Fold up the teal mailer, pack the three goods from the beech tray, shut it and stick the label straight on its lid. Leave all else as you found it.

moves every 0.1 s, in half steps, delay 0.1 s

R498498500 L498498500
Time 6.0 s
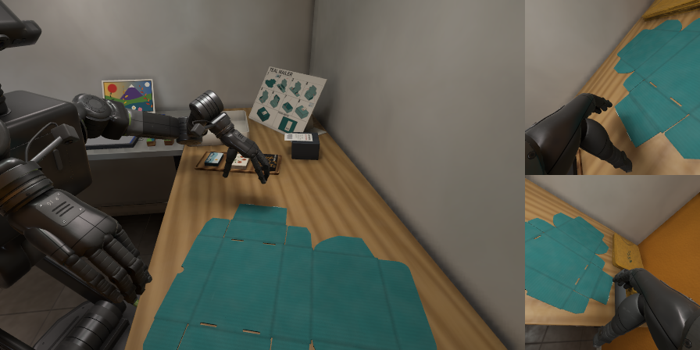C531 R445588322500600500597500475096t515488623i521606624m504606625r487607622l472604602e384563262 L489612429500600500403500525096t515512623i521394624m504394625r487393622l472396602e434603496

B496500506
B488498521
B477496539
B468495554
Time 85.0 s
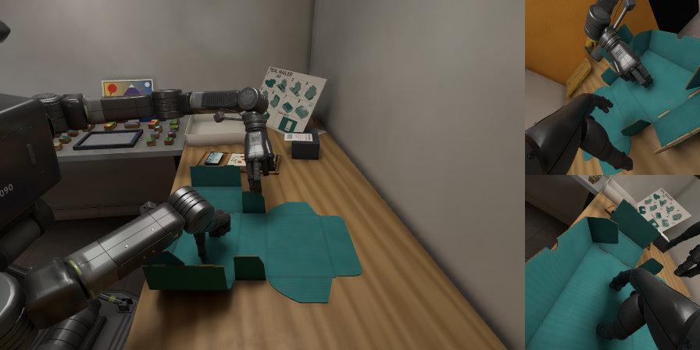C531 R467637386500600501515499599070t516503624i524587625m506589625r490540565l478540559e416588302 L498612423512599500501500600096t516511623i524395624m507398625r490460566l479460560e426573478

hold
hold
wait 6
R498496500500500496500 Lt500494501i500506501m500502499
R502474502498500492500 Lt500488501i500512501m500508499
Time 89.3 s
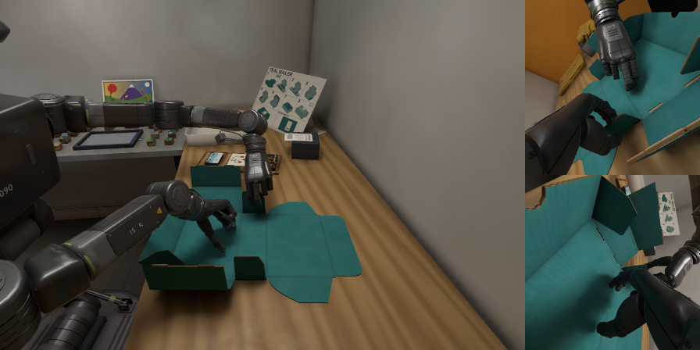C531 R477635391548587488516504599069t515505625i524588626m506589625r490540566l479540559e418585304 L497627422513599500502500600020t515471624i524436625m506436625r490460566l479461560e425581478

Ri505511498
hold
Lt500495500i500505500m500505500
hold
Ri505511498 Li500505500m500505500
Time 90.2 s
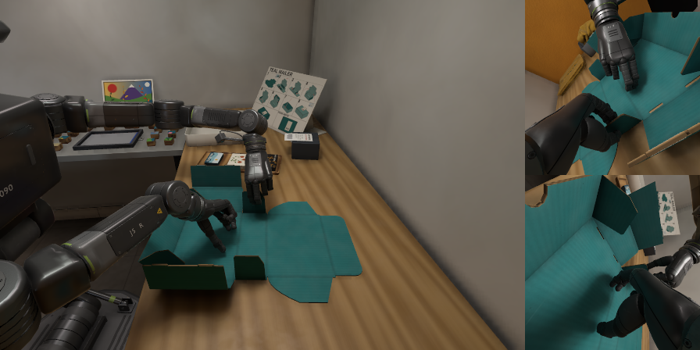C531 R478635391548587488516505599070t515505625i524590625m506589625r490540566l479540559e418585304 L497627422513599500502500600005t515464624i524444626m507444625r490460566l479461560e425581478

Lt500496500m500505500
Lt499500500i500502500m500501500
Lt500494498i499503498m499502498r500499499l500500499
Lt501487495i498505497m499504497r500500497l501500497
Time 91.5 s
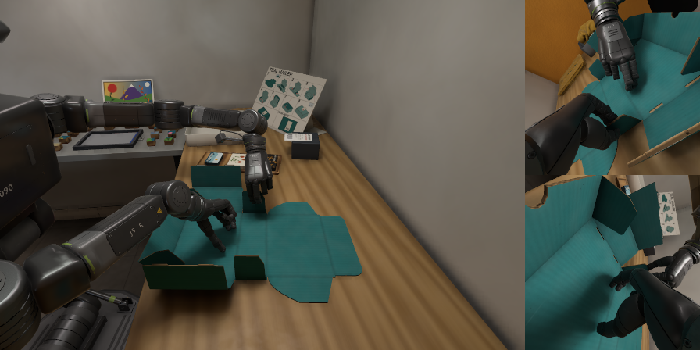C531 R477635391548587488516504599070t515504625i524589626m506589625r490540566l479540559e418585304 L497627422513599500502500600000t515461624i524448625m507448625r490460559l479460553e425581479

L462478501500498476500e467490574
Ri505510499 L456480501500498468500r500499499l500499499
L452484499499500464500
Ri504507499 L452488499499502462500
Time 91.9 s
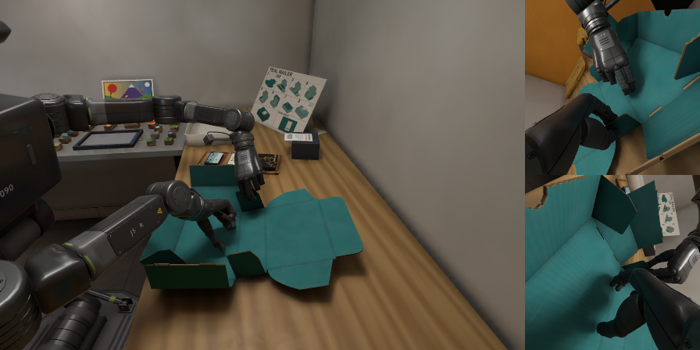C531 R477635392548587489515504599071t515504625i524592625m506589625r490540566l479540559e418584304 L491624422531595500500500600000t515461624i523448625m507448625r490459557l478459552e417580494

Ri503505499 L450492497499502462500r500499499
L446498497497500464500
Ri503503500 L442506497498500470500
Ri503502500 L440514499500500476500
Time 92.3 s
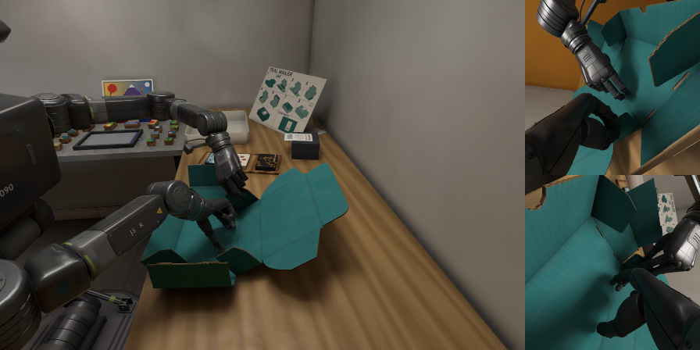C531 R477635392548587489515504599072t515504625i525593625m506589625r490540566l479540559e418585304 L483623422555584500501500600000t514462624i523448625m507449625r490458556l478458551e408581506

L442524499500502482500
Ri502501500 L444534499500502484500
Ri502500501 L456534499500500488500e474514520
Ri502499501 L476522498500500494500t505485494m499505497r500499499
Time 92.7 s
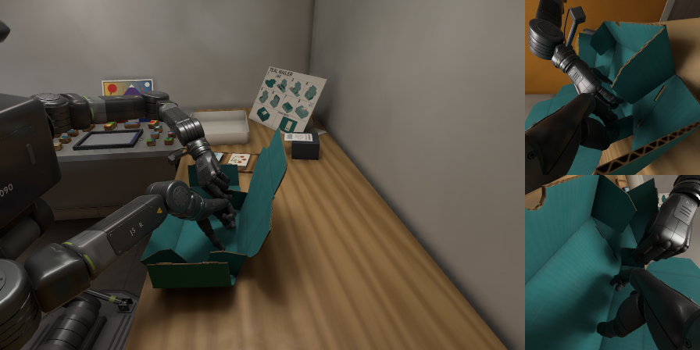C531 R477635392548587489515504599072t515504625i524593625m506589625r490540566l479540559e418585304 L473627422566575499501500600000t513462624i523448625m507449625r490458556l478458551e401585512

Ri502499501
Ri502499501
Ri502498501
R500514494i501497500m500497500 Lt505482493i498509496m499506497
R488486494498496506500t500502499i500496500m500495500 Lt506474489i497513494m499510495r499500500
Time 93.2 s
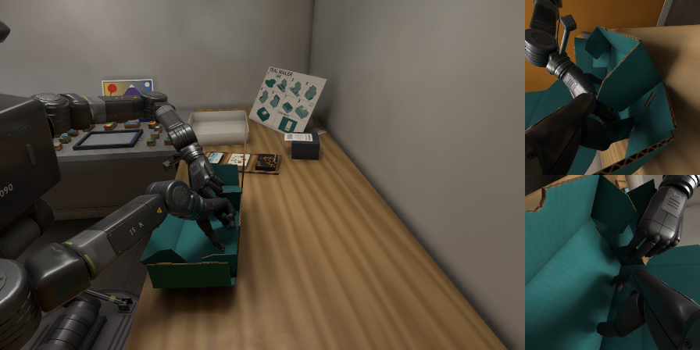C531 R477635392548587489515504599071t515504625i524592626m506589625r490540566l479540559e418585304 L472628422567574499501501600000t514462623i523448625m506449624r490457556l478458551e401584512

R474450494504488510500m500495500e496468480 L496504498502500500500t507473488i497514494
R456418497510486514500t500503499i500495500e494456474
R440410499508490518500t500504500i500496500 L496504500502500498500
R426418499504496522500t500501500i500501500 L496506500
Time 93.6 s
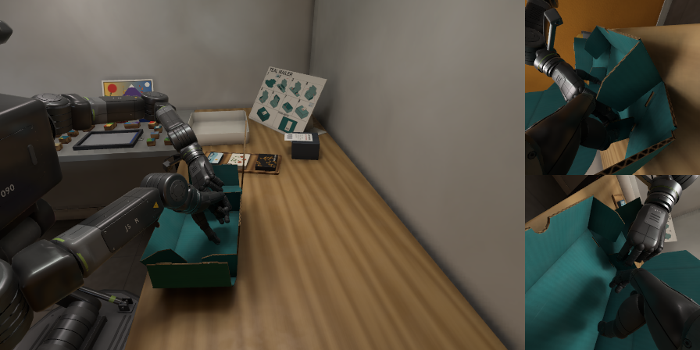C531 R471625392542591496508501600063t515507624i524587625m506584625r490540566l479540559e417578299 L472628422568573499501500600000t515461624i526449625m505450624r489457556l478458551e400585512

R420426497502498524500t500507500i500498500m500496500 L496506500500500500500
R410438497502500526500t500502500i500498500m500499500 L496506498500500500500
R402454495502500524500t500505500m500498500e488472480
R394474498500500520500t500498500m500502500e486478478 L498506498
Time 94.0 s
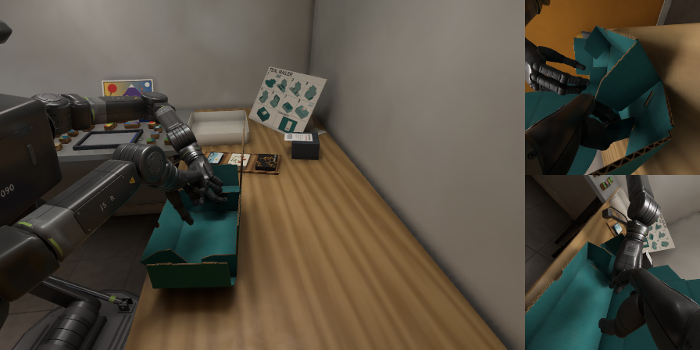C531 R454612392527596498507500600056t515512624i524584625m506582625r490540566l479540559e414572295 L472628422569572499501500600000t515462624i526449625m505450624r489457556l478458551e400585512

R392492496500500516500e486490478 L498506498502500500500i494514493
R394508498500500514500t500498500e486502476 L498506500502500498500
R402520495500500512500e488508480
R426540497500500508500 L498504500500500500500
